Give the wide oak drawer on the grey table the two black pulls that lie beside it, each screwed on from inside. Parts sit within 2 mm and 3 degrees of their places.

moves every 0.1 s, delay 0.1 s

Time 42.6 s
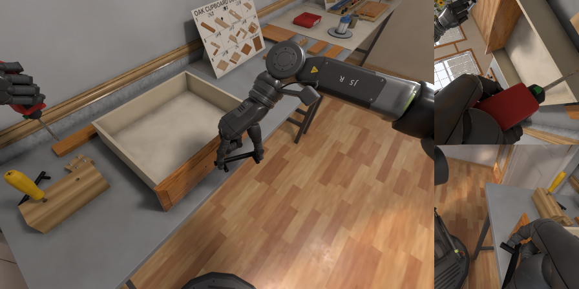C550 R511597320506596473405497469059t517494625i515591626m507545563r490543556l478541551e594556300 L392569348499556583404476515015t521468623i525425626m505450612r490462602l479459600e362547239 E505548

R500501499502497500500 L497505500
R499504498505493500500 L491513501
R498506497508488500500 L483526504
R498508495509484500500 L477534507499501500500
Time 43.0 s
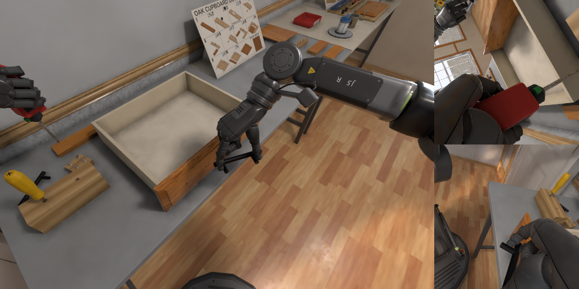C550 R510599320508597478408499461059t516494625i515591626m507545563r490543556l478541551e592556301 L389574349499555583404476515015t521468623i525425626m505450612r490462602l479459600e362547239 E505548

R498507494510482500500 L478542507
R497507493509481500500 L482543505
R498505492509480500500 L490537502
R499505491508479501500t499522503i502477500 L496527500
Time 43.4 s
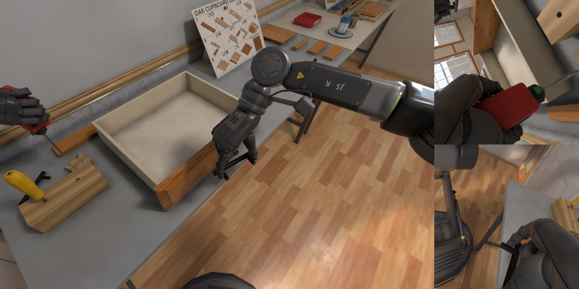C550 R509602319511599490418504443059t516494625i515591626m507545563r490543556l478541551e590556302 L382588352500556583404476516015t521468623i525425626m505450612r490462602l479459600e362548241 E505548

R499504490508479501500 L500513499
R500504490507480501500
R500504490507479500500
R502504490507479500500
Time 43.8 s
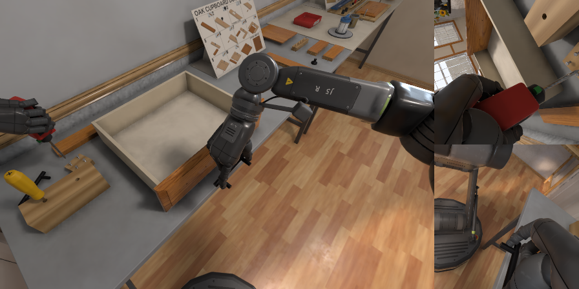C550 R509604316511599505438510422059t515495625i516591626m507545563r490543556l478541551e586556304 L381594352500556583404476516015t521468623i525425626m505450612r490462602l479459600e362548242 E505548

R503504489507479500500
R504504489506479501500
R504504489506479501500
R505504490505479500500
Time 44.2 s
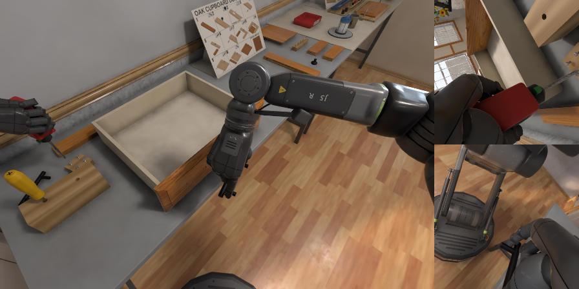C550 R510606312507599516462517409059t515495625i516591626m507545563r490543556l478541551e585556305 L381594352500556583404476516015t521468623i525425626m505450612r490462602l479459600e362548242 E505548

R507504490505479500500
R507504490505479500500
R508505490505479501500
R509505490505479501500
